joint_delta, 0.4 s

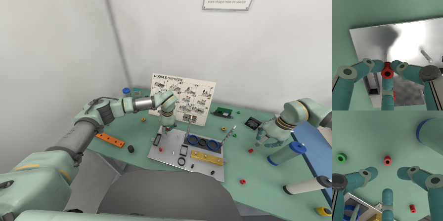R joints 95 75 -110 101 -118 89 0, 415 -476 965, -1 0 -100, -100 1 1, 34, tips 0 -25 147, 21 13 147, -22 13 146. L joints 73 14 -85 90 -143 110 -42, 492 18 931, 0 1 -100, 15 -99 -1, 12, tips 0 13 146, 13 -7 146, -12 -7 146. Torso joints 456. Base. Camera 107 2 1494, 70 4 -72, 5 -100 0

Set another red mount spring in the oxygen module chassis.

R417482504477506404598499i500500500m500500500 L500500500501500500500488t500488494i486510492m513510492 B500500500
